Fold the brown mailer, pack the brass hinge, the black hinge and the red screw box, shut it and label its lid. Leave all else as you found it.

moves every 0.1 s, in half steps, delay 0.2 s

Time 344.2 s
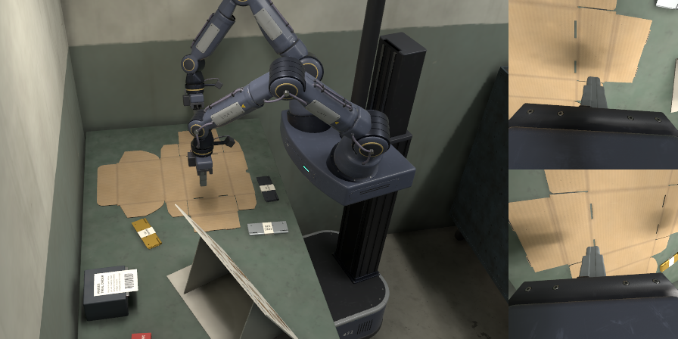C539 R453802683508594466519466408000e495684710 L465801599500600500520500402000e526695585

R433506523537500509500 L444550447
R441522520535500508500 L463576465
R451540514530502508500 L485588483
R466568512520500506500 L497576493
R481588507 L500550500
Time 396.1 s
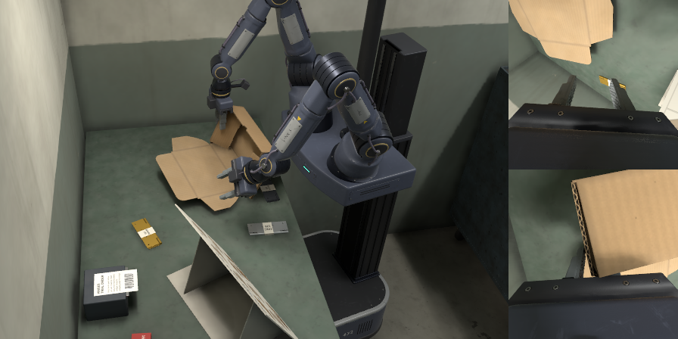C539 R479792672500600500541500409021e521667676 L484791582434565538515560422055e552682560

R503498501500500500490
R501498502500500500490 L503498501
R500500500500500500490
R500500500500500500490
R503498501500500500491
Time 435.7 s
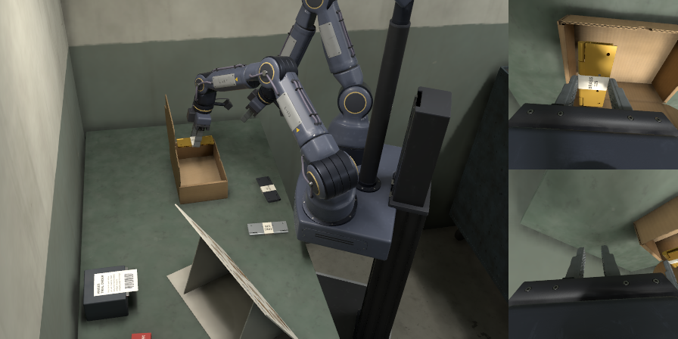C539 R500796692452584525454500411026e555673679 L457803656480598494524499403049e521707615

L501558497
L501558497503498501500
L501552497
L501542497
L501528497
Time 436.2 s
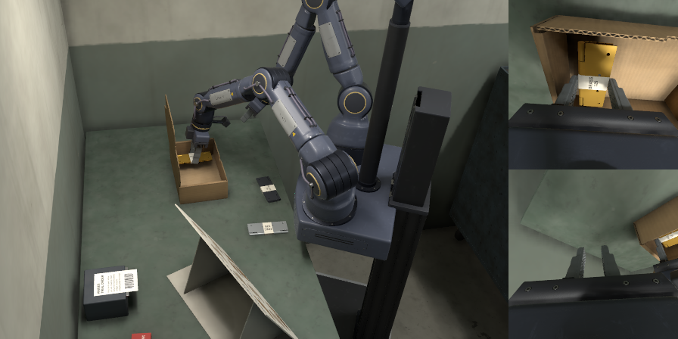C539 R500796692452584525454500411026e555673679 L456819656480598495524500403049e518717618

L502516499500500500510
hold
hold
L503498496
hold
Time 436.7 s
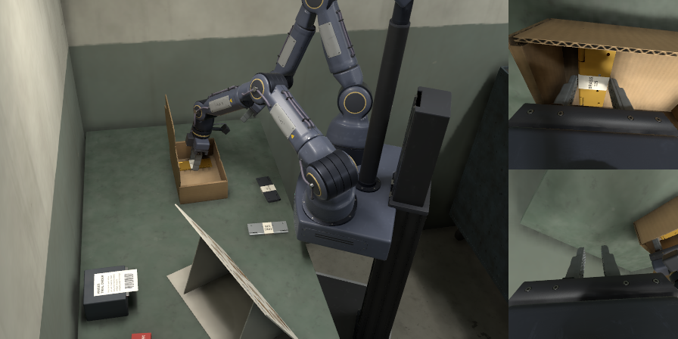C539 R500796692452584525454500411026e555673679 L456824656480598495525500403059e517720619

hold
hold
L501480497
L501456497
L506424499
L513404498500502500500
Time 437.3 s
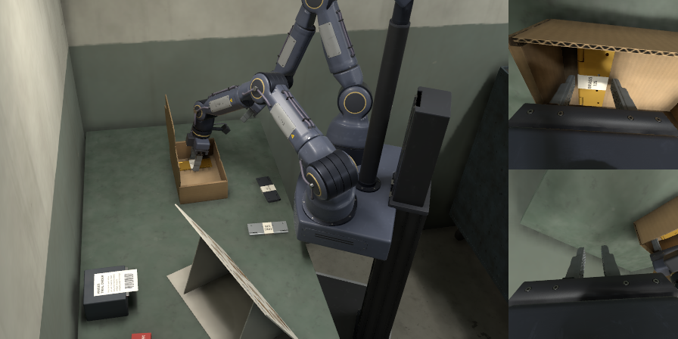C539 R500796692452584525454500411026e555673679 L456823656480598495525500403059e518719618

L518410496499514498500
L522426491498526496500
L533446486496532495500
L542456482496536495523
L551470477497538495500e521452474
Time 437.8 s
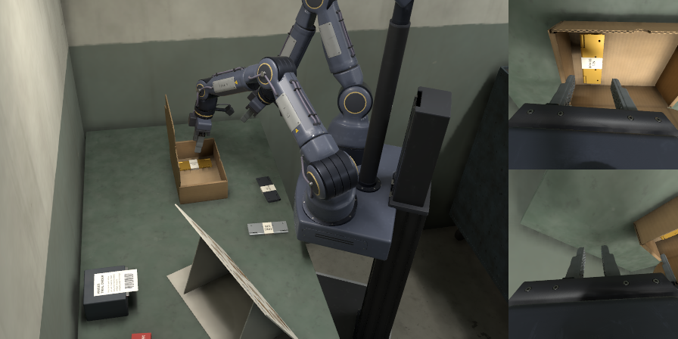C539 R500796692452584525454500411026e555673679 L461800655481598497511499401059e523700612

L554482474497536495500
L558492472497536495500
L558498472497536495500
L559502471497536495500
L558504472496536495500
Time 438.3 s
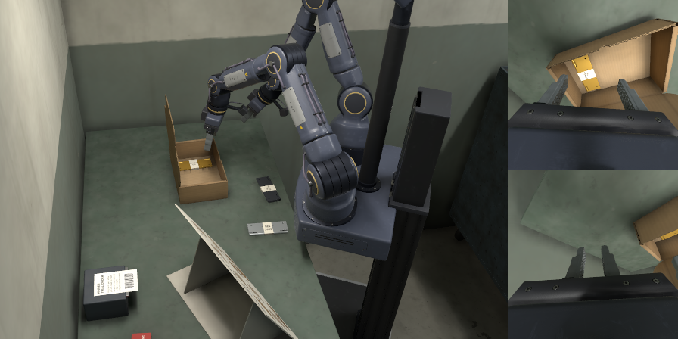C539 R500796692452584525454500411026e555673678 L475794649485599501476497403082e528687604

L558504472496536495500
L558504472497536495500
L559504471497536493500
L559504470497538493500
L558504472497536495500
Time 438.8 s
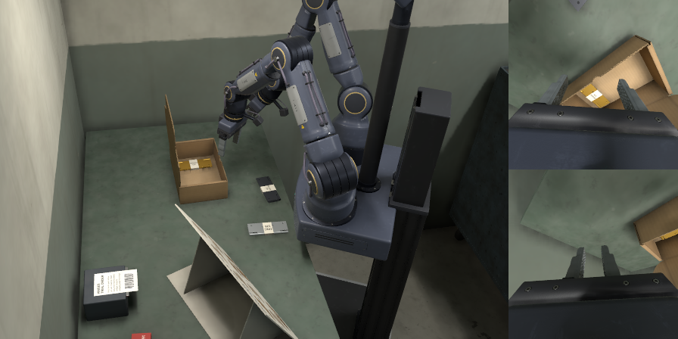C539 R500796692452584525454500411026e555673679 L491796642490599502444496417082e530680597

L556504473497536495500
L559506471497536495500
L559504470497536495500
L558504472497536495500
L559504471497536495500
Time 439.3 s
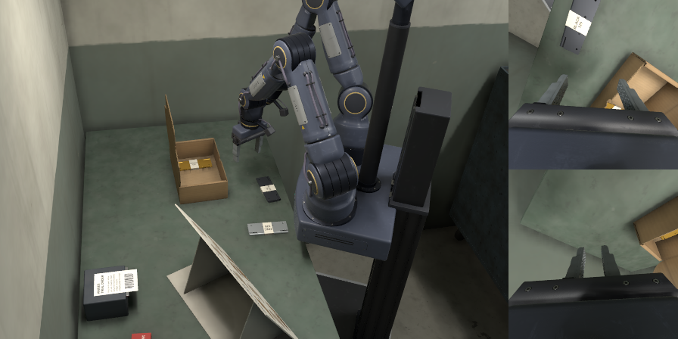C539 R500796692452584525454500411026e555673679 L506797635496600502419498442082e532676591

L565506469496530497500
L567506468498522496500
L541502480498512496500
L514500493
L501500497500500500500
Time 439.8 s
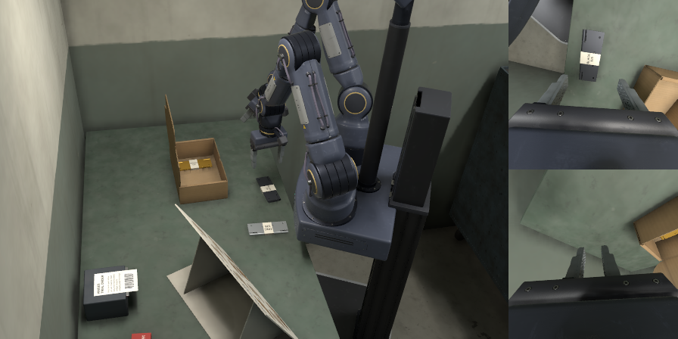C539 R501796692452584525454500411026e555673678 L523799627500600500406500466082e535673588

hold
L501498497
L502504499500500500494
L500534500500502500500
L499568498
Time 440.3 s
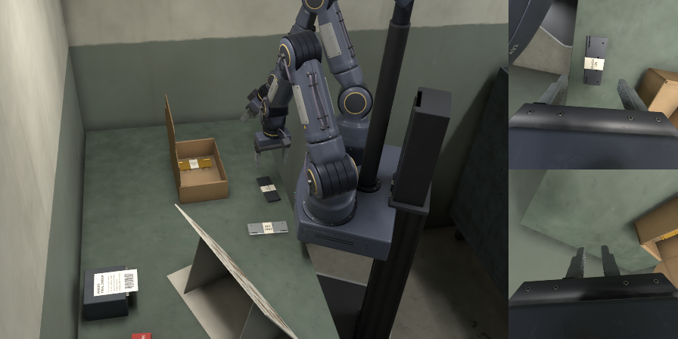C539 R500796692452584525454500411026e555673678 L523799627500600500406500467082e535673589

L499582498500504500500
L499584498
L501570497
L501554497
L502534499
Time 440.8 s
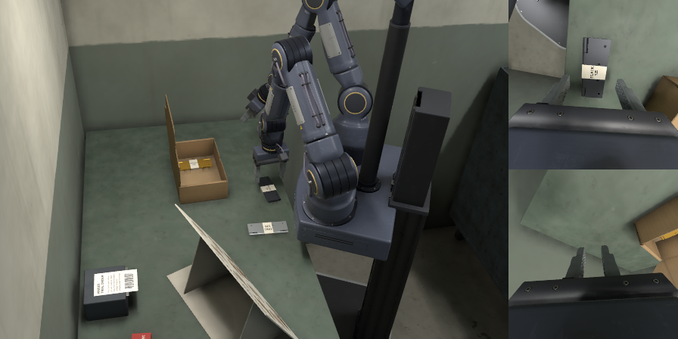C539 R500796692452584525454500411026e555673678 L523816627501600499405500469076e530684601

L502518499
L501508497
hold
hold
hold
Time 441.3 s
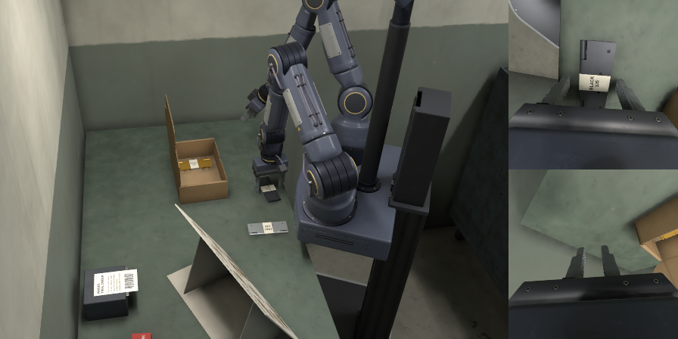C539 R500796692452584525454500411026e555673678 L523825627500600499405500469076e528691607

L501498497501500502492
hold
hold
L502500499500500500492
L502500499500500500492
L502498499500500500492
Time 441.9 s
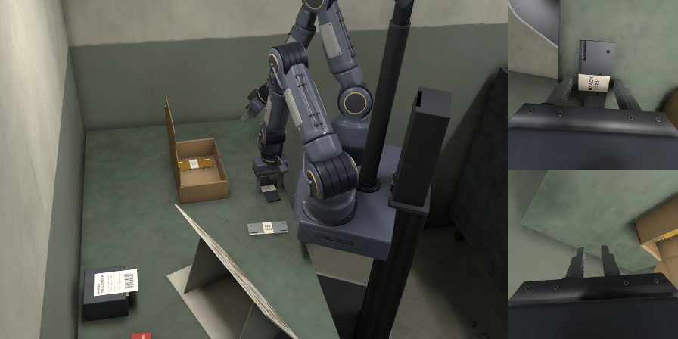C539 R500796692452584525454500411026e555673678 L523825627500600500405500469064e529691608

L501498497500500500492
L501498497502500499492
L501500497502500499492
hold
hold
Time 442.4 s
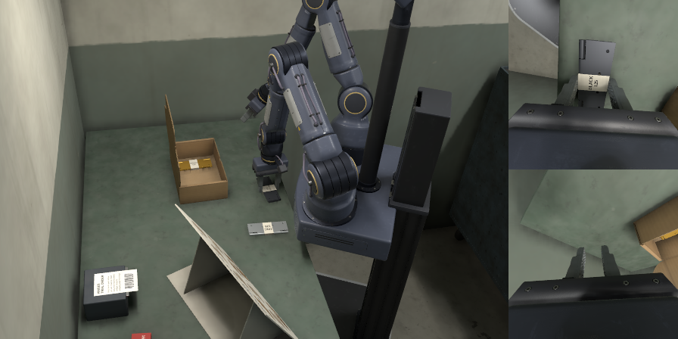C539 R500796692452584525454500411026e555673678 L523825627500600500405500469049e528691607

L501500497500500500492
L501492497
L501478497
L502450499
L502416499
L499406498500492500500
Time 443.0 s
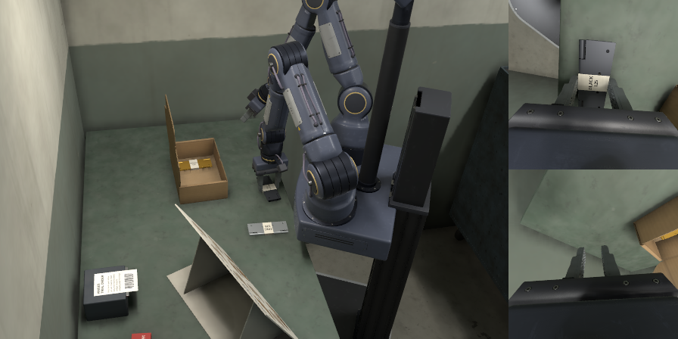C539 R500796692452584525454500411026e555673678 L523823627500600500405500469049e529689606

L496424497500476500500
L490444498500466500500
L484450499500464500500
L474456497500464500500
L464462495500464500500
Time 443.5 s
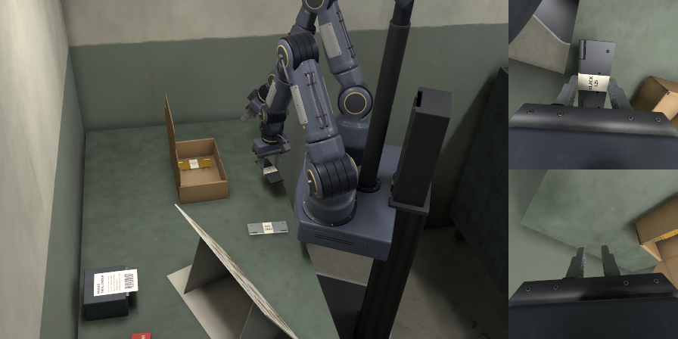C539 R500796692452584525454500411026e555673678 L521802627500600500412500452049e535674590

L458472496500464500500
L454482496500464500500
L451490495500464500500
L449494496500464500500
L446498495500462500500
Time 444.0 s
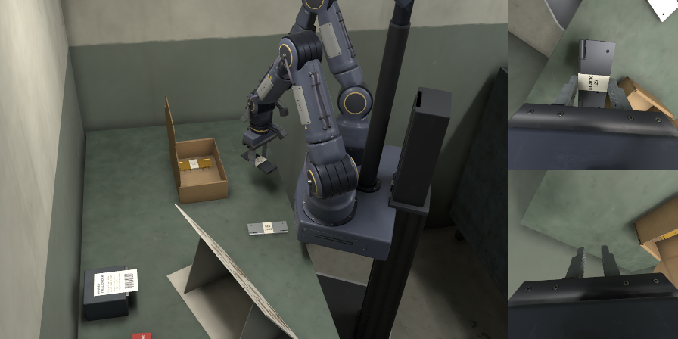C539 R500796692452584525454500411026e555673678 L510794626500600500434500425049e533673587

L448502494501462502500
L451502495501464502500e488512517
L448500494500464500500e485514516
L449500496500464500500
L446502495501464502500
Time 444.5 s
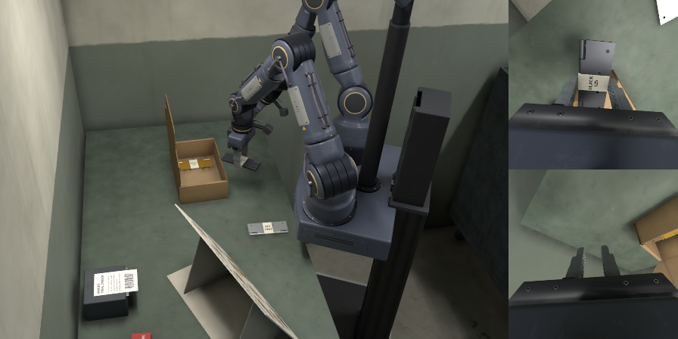C539 R500796692452584525453500411026e555673679 L496795626500600500464500407049e529676590

L449502496501464502500
L449500496500464500500
L449500496500464500500
L448502494501464502500
L446502493501466502500
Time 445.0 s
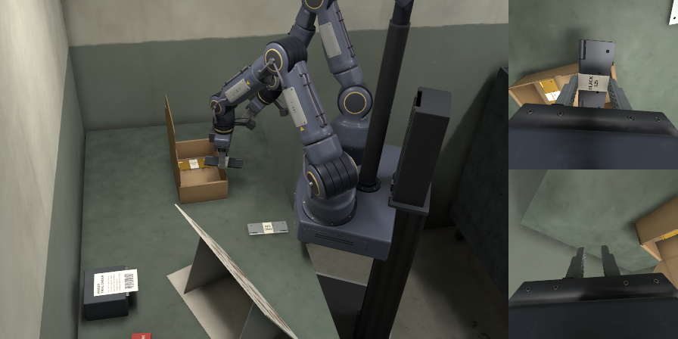C539 R500796692452584525454500411026e555673679 L481796625500600500498500400049e524681593

L437502495500472500500
L449502496500480500500
L476498496
L496496497
hold
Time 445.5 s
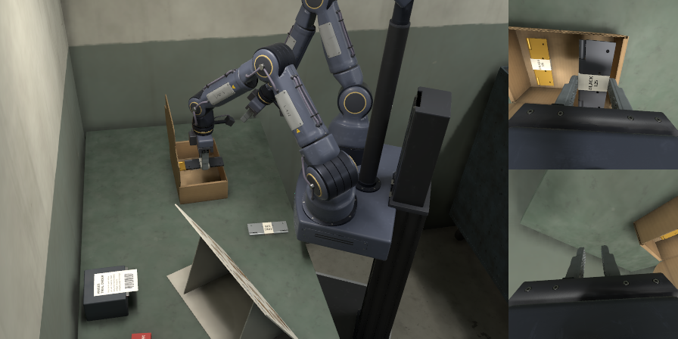C539 R500796692452584525454500411026e555673679 L467797624500600500523500403049e518686595

hold
L495526498
L489552496
L491564495502500499500
L496562497
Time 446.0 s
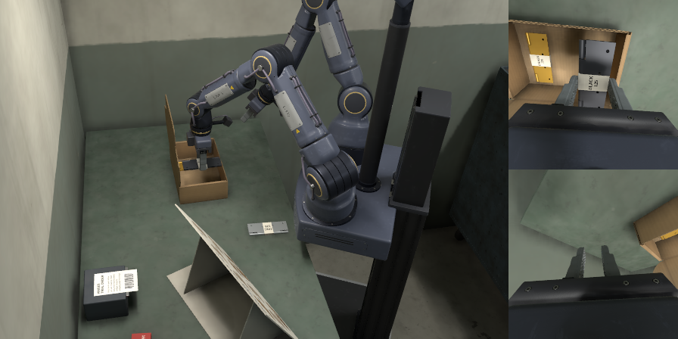C539 R501796692452584525454500411026e555673679 L465801624500600500524500403049e515690596

L501562497
L501562497
L502552499
L502542499
L501528497
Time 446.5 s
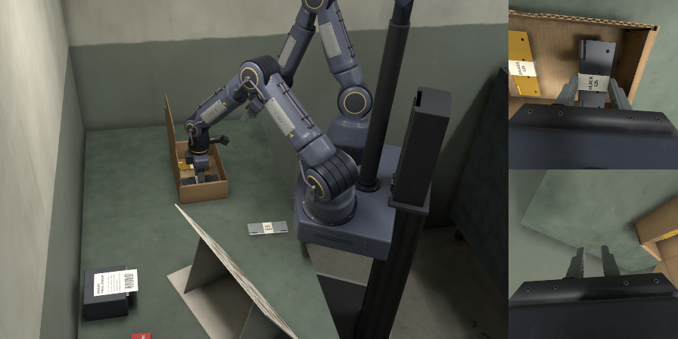C539 R500796692452584525454500411026e555673679 L464817623500600500524500403049e509698599

L501514497500500500510
L502506499
hold
hold
hold
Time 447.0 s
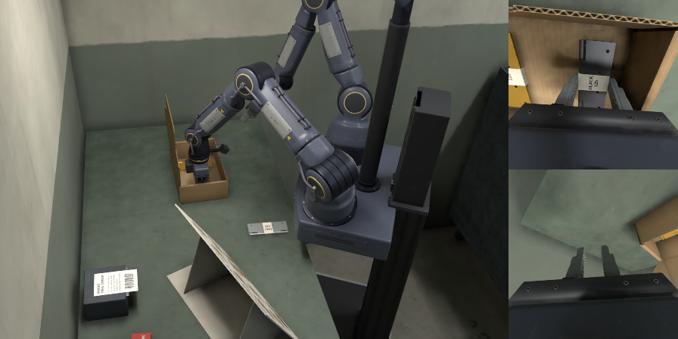C539 R500796692452584525454500411026e555673679 L464824623500600500524500403054e507703601

hold
L501478497
L503454496
L506424499
L512402497
L517396481
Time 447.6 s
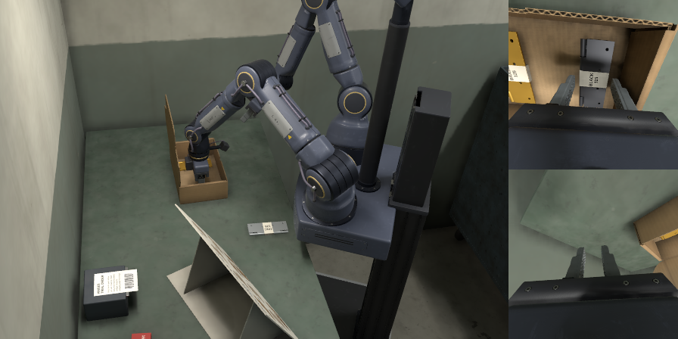C539 R500796692452584525454500411026e555673679 L464820623500600500524500403059e508700600

L520404459
L524428431500500500500
L531456407
L531480398e517458443
L530492392e511466444
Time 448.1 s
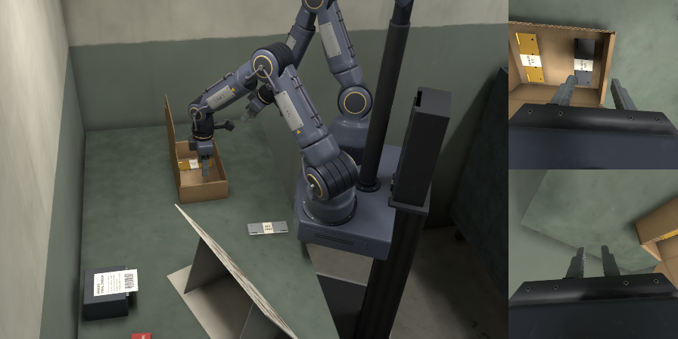C539 R500796692452584525454500411026e555673679 L469796615500600501524501403059e518681589

L528500391e504474440
L519500391500500500523e499478438
L496498395
L467498403
L435500425
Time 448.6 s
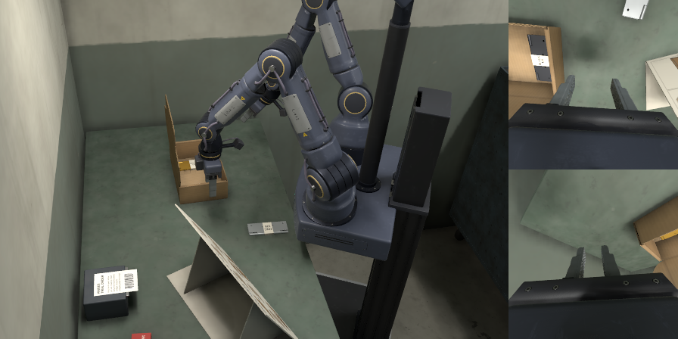C539 R500796692452584525454500411026e555673679 L476793584500600501523501403059e520671568

L411500449
L399500465
L394498469
L396498473
L397498474498496501500
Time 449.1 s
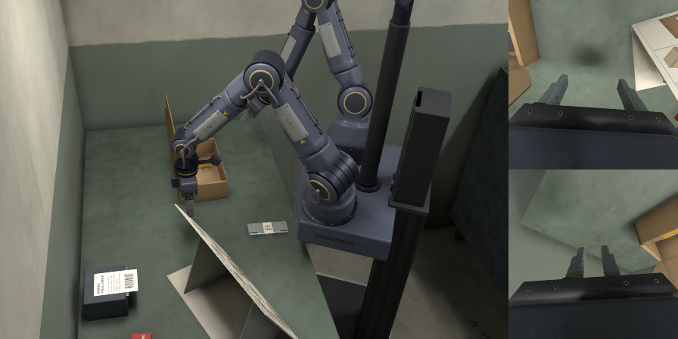C539 R500796692452584525454500411026e555673679 L454793568500600501524501403082e507679562

L402500472497482504500
L411500467495470504500
L425500450495464504500
L442500430495462504500
L472502414495464504500
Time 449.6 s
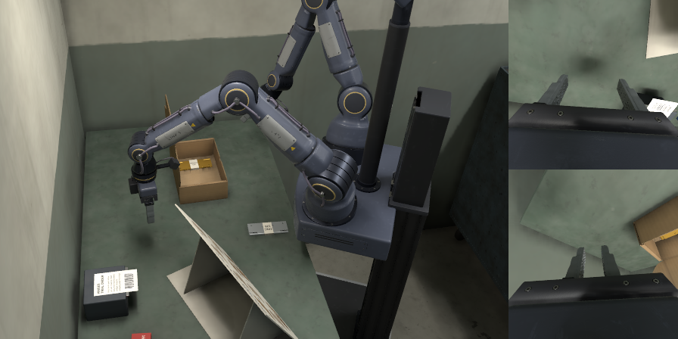C539 R500796692452584525454500411026e555673679 L427793559499600498539498408082e493694562

L497504406495464504500
L511502404496462506500
L520502404494462505500
L526504406494464505500
L526502406495464504500e499502479
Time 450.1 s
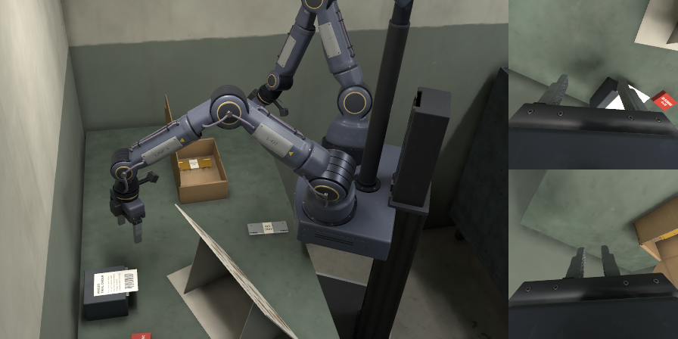C539 R500796692452584525454500411026e555673679 L422794537497600494566497425082e490696556

L524502406495464504500
L524504406495464503500
L525504404495462503500
L523502405495464504500
L524502406495464504500
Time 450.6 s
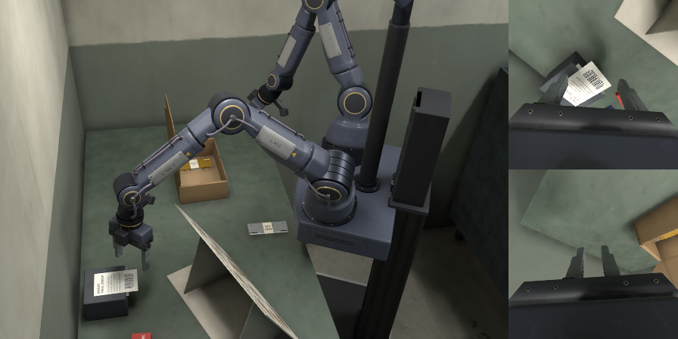C539 R500796692452584525454500411026e555673679 L429796509498599487590497456082e490697547

L524504406495464503500
L525504404495462503500
L524502406495464504500
L525502408494464505500
L525504413495466503500
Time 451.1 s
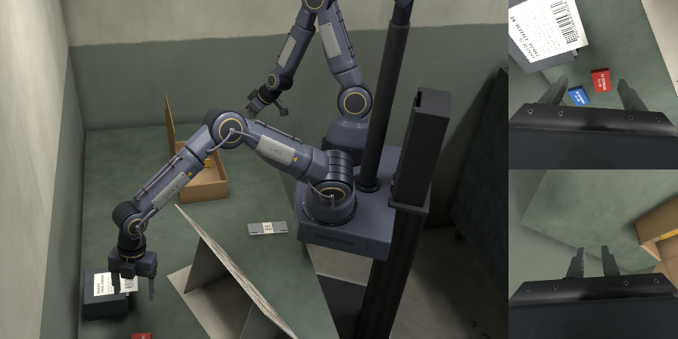C539 R500796692452584525454500411026e555673679 L435797482500598483599498490082e488702536

L516502446496480502500
hold
L501496502
hold
L503498501500500500500
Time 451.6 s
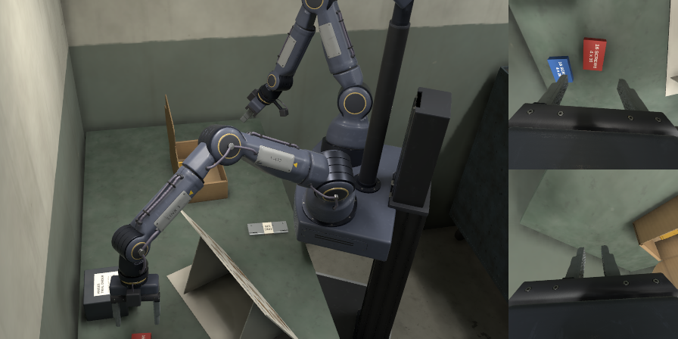C539 R500796692452584525454500411026e555673679 L439798467502598480600500509082e487706530

hold
L503518501500500500494
L502552499
L502578499
L502584499
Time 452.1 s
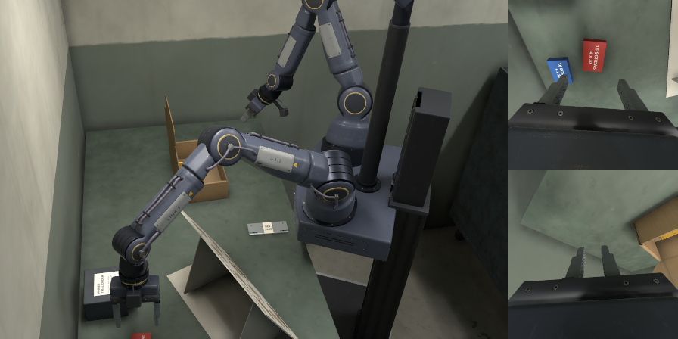C539 R500796692452584525454500411026e555673679 L439803468502598480600500509082e486709530

L503574501
L503562501
L503544501
L503524501
L501512502
